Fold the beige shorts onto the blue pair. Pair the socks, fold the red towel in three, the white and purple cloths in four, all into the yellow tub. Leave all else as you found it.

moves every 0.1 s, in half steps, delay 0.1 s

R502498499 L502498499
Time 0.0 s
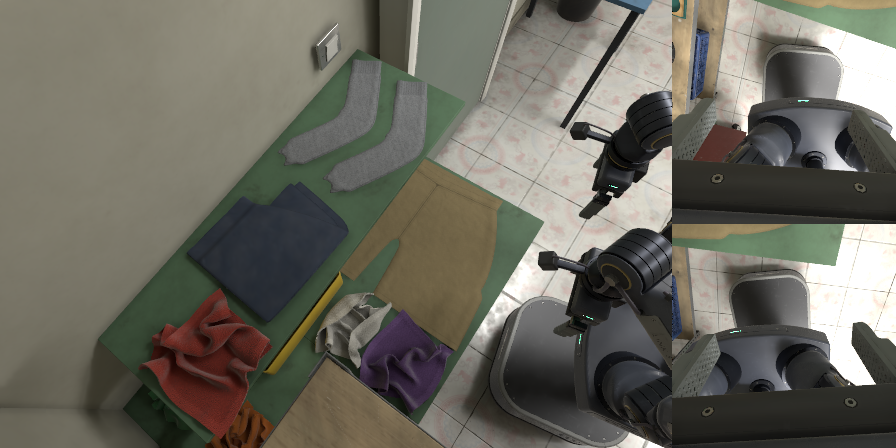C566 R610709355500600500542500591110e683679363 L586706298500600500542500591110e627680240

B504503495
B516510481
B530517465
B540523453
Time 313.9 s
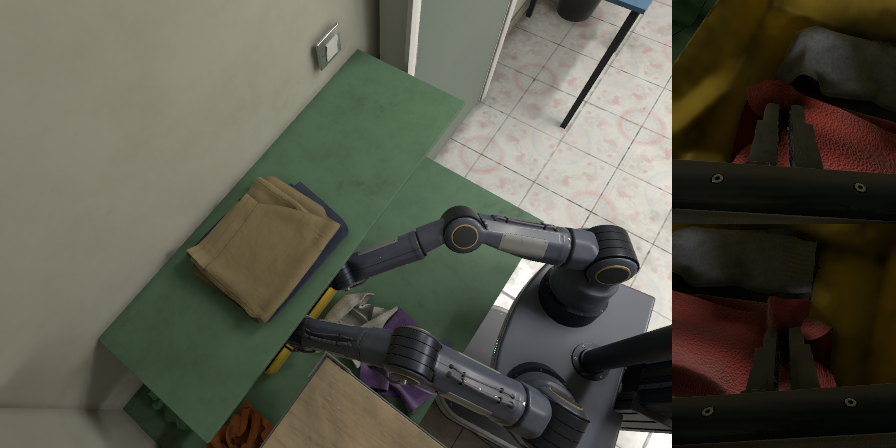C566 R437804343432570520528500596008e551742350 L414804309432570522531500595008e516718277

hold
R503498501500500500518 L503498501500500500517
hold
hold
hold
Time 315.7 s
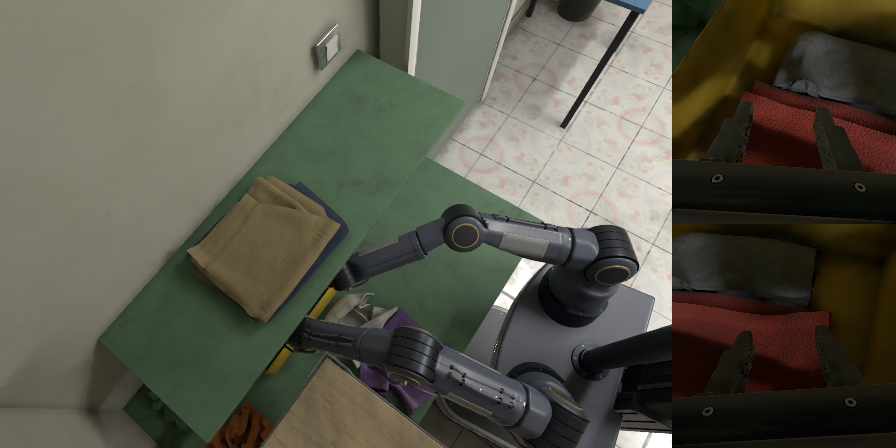C566 R437802344429567521528500596051e551741350 L414802309430567523531500595050e516717276

R513438500506498525500 L513438502506496525500
R525442500506496523500 L523442501507496523500
R535452499504496520500 L536452495506496519500
R549462497502496514500 L552460491504496513500
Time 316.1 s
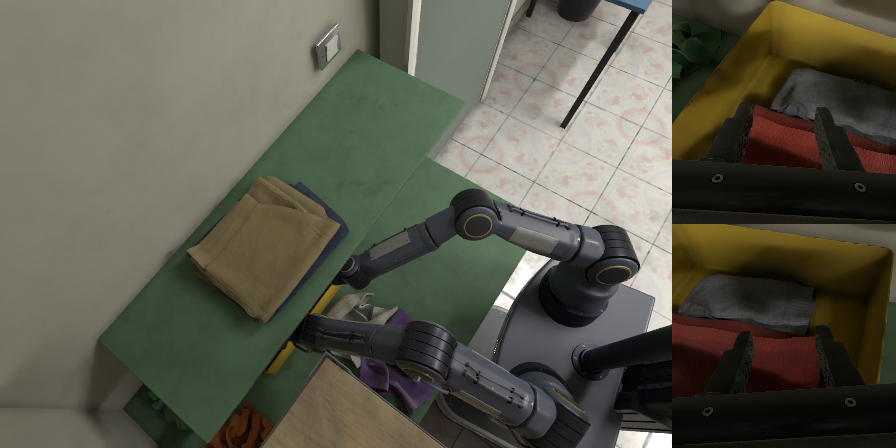C566 R440790344418553521525500597051e555726352 L417790309419553524528500596050e522709277

R559468495501496510500 L565466492504496511500
R563474498502498506500 L567472493
R563480498 L566480495
R561484499499500498500 L566484497497500497500
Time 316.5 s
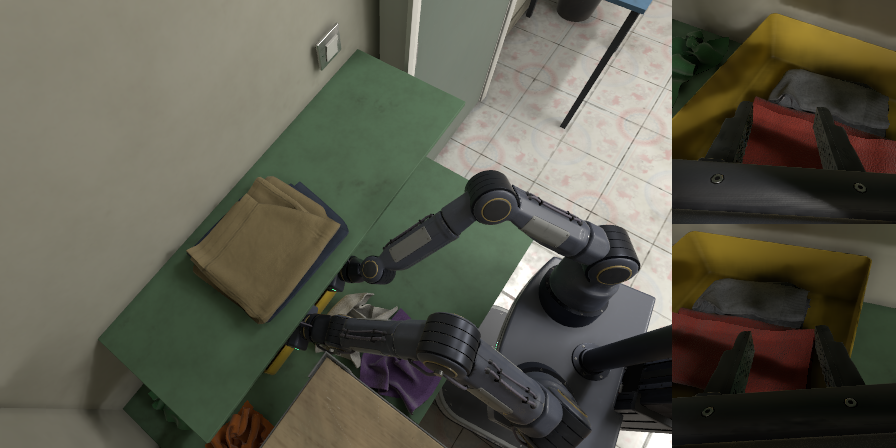C566 R452784343414547520523500597051e562713356 L430783307415547523526500596050e531699279

R562486503498502494500 L568486501498500492500
R563488505497502490500 L568488503497500490500
R564490504496502489500 L570490502497500490500
R565490506498502488500 L566490504496502489500
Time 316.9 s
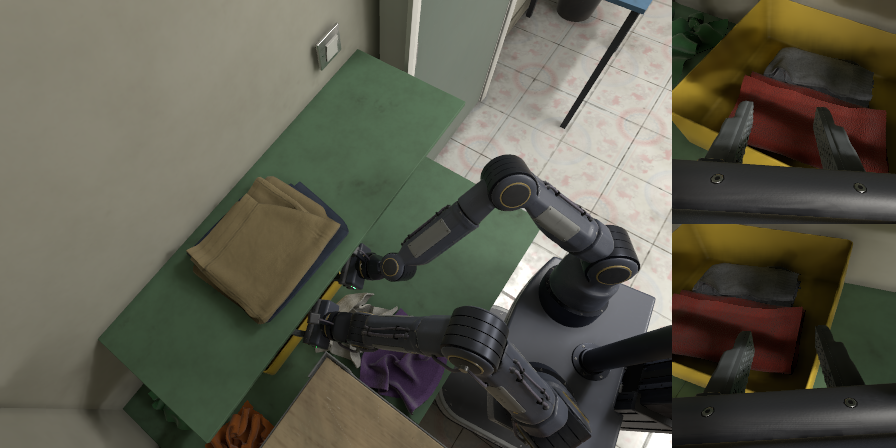C566 R465781343417552520524500597051e569704359 L445781308418552523527500596050e540691279

R568490507498502488497 L564490504496502487500
R568488507496500487500 L563488505496502487500
R566488508496500487495 L561486507496502487495
R566488510498498486500e545466515 L561486507495502485500
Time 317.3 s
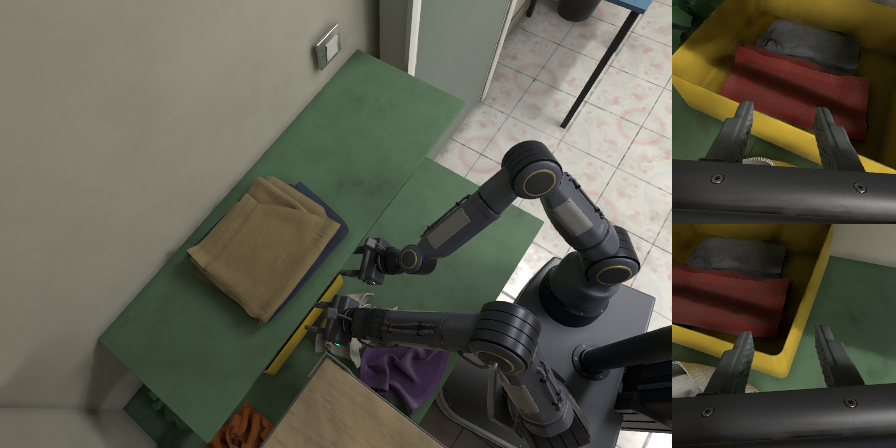C566 R480779345422560519524500597051e578695361 L458779309423560522528500596050e551685280

R566488508498498486500e545470515 L559486506497502484492
R566488510498498486496 L557486507496502482500
R566490508497498484495 L554484505494502483500
R566494510495498485500 L551484507493502484500
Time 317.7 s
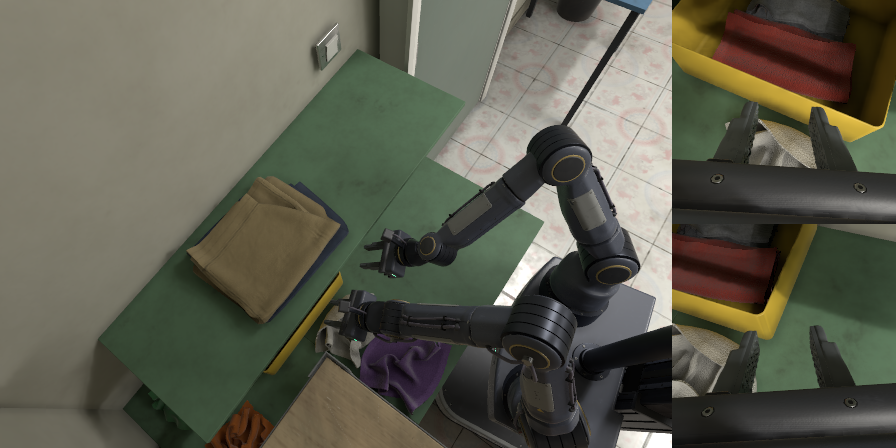C566 R494776347428568517523500597041e589688364 L471776310432570522530500595042e563680280

R569498511494496483500 L548484505494502483500
R569500513496494482500 L543482503494502483500
R567502512498494480500 L540480500494504483500
R567502512497494478500 L535480499494504483500
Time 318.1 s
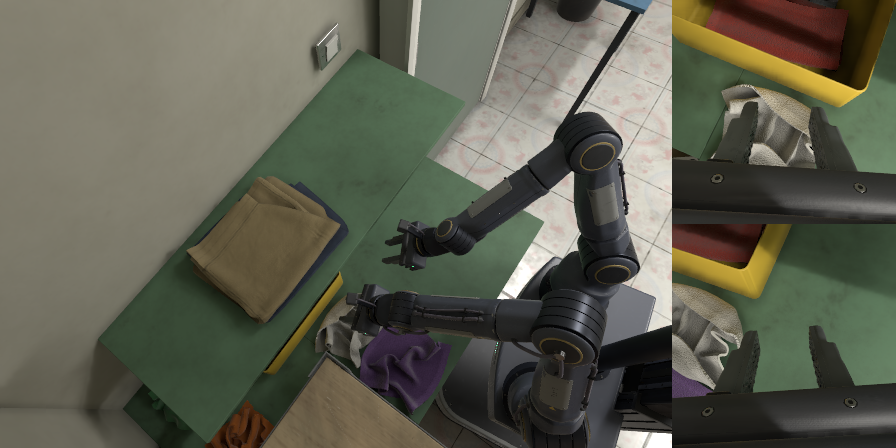C566 R508776350437577512519500598041e600683367 L481772311442579519531500595042e573678282

R565502512497494478500 L531480498494504483500
R554502510496494482500 L525482500495502485500
R540502508498494486500 L518486498494502489500
R523502505 L510492499
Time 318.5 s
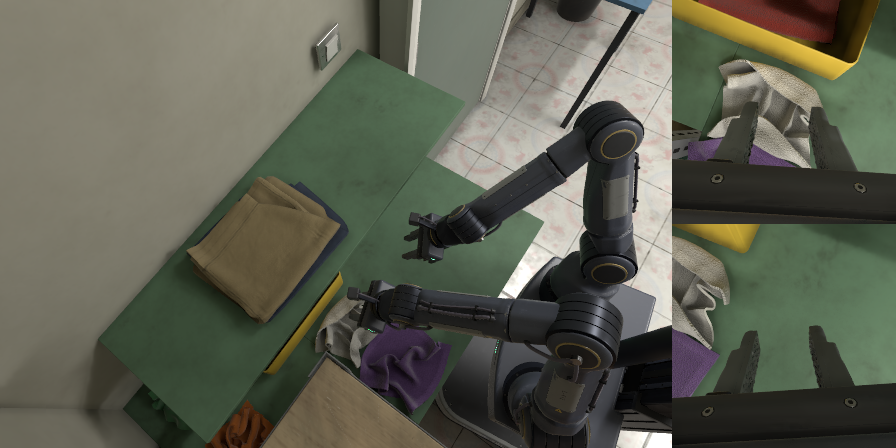C566 R521777352448585508515500599041e609681371 L487769311452586517534500594042e578676280

hold
R501498497499500498500
hold
hold
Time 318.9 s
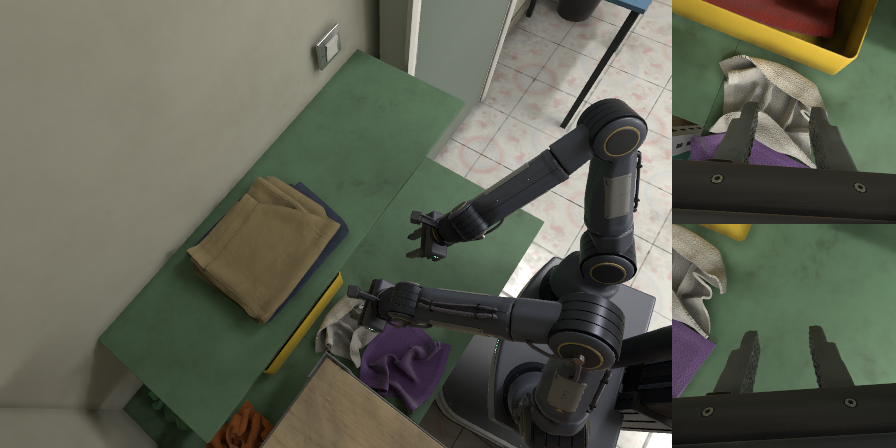C566 R522777353451587507514500599041e611681372 L487768311453587517534501594042e579676280

hold
hold
R499500498 L499500498
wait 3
L501506489502492499497
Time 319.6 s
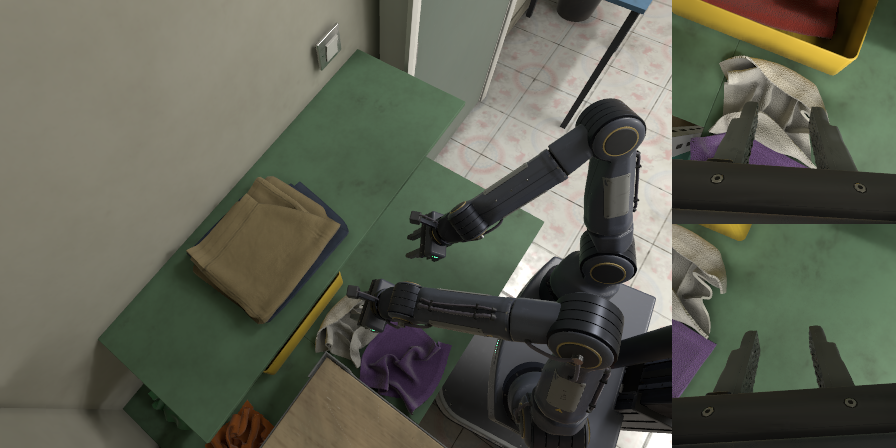C566 R522777353451587507514500599041e611681373 L487768311453587517534501594042e578676280

L502514480501484497495
L501524470499478496500
L499532465499472496500
L498538461499468496500
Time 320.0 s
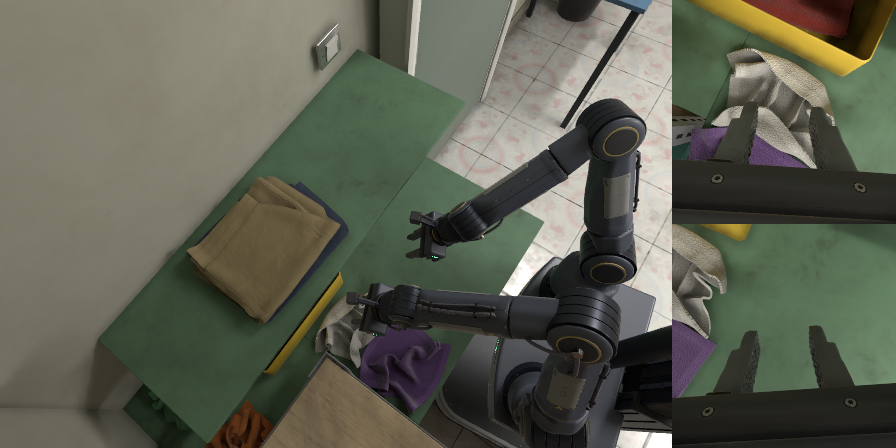C566 R522777353451587507514500599041e611681373 L487771308453587512524500597037e579678283

L498540461499468496500
L496540461499470498500
L496542461499468498500
L494544462501468496497
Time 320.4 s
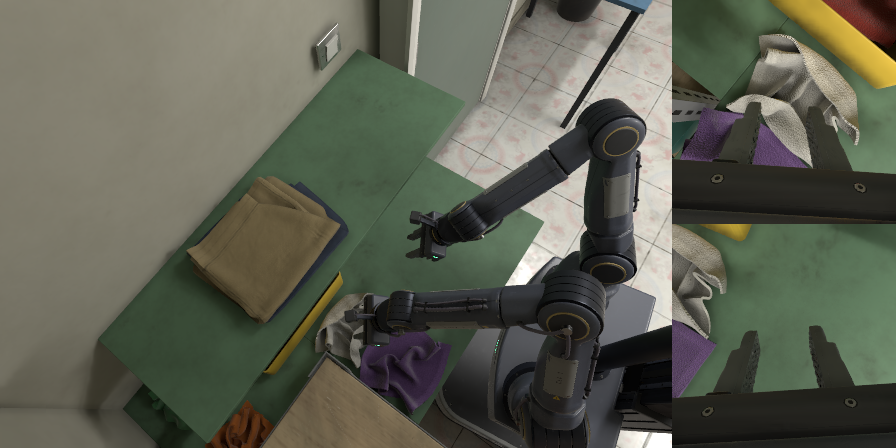C566 R522777353451587507514500599041e611681373 L486780300454589500501500600037e577683292

L494546462501470496500
L492548463501472497500
L493552465501472497500
L491552465501472497500
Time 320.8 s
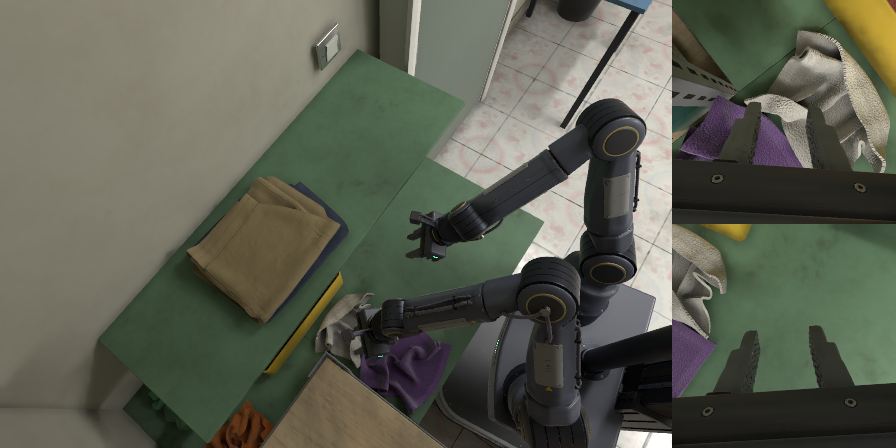C566 R522777353451587507514500599041e611681373 L484791292457590490478500598037e571689299

L491552465499472498500
L493542471500478500500
L494532481502484499500
L496516489
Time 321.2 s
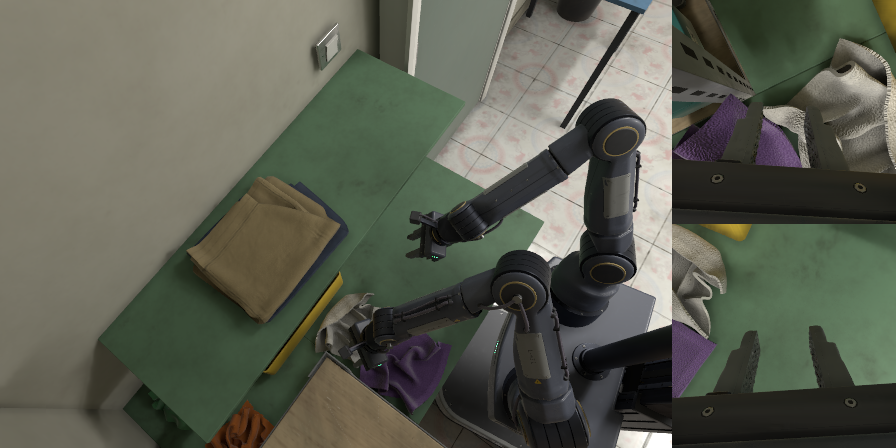C566 R522777353451587507514500599041e611681373 L482801285461590482460500591034e564697305

L501504496500498500500
hold
hold
hold
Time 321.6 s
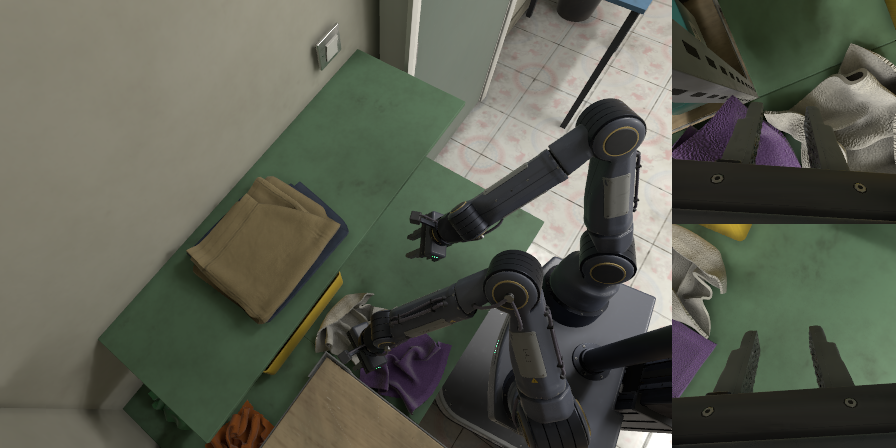C566 R522777353451587507514500599041e611681373 L482804284462591481456500590034e562699306

R499498498501500502500
R495498497501500504500
R489494497502498506500
R480492498501496510500
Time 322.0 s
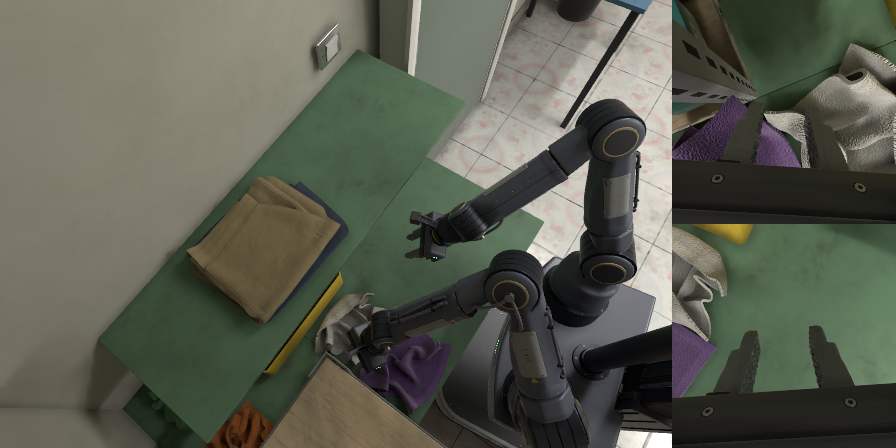C566 R521777353449586507514500599041e611681372 L482804284462591481456500590034e562699306

R473488496502496512500e491506505
R467486494501496515500e487508506
R461484490502494518500e487506504
R459482484501490521500e484506501
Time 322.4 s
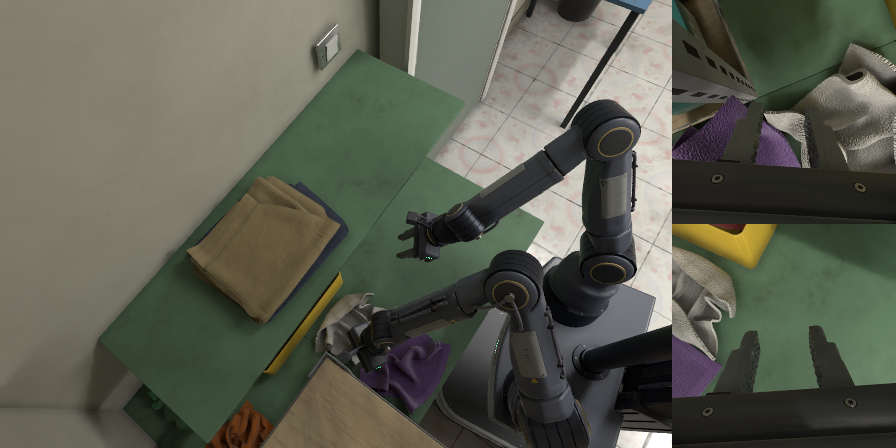C566 R515774352441580506511500599041e609682373 L482804284462591481456500590034e562699306

R457480478499488521500e484506501
R457478472499486521500e482508502
R458480463496482520500e481510500
R460482456494480519500e479510501
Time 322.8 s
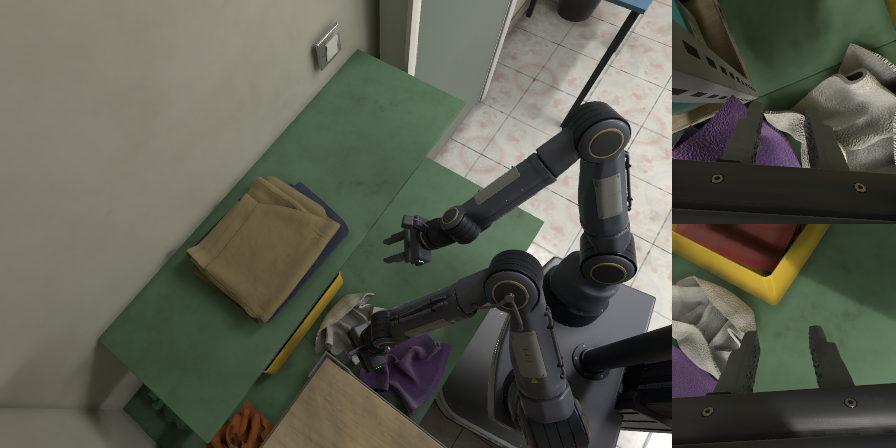C566 R505771347429570499501502600041e605683373 L482804284462591481456500590034e562699306

R465484450495478516500e477510501
R473488444494474515500e477510501
R482494439494470513500e477512501
R492502437494468506500e477512501
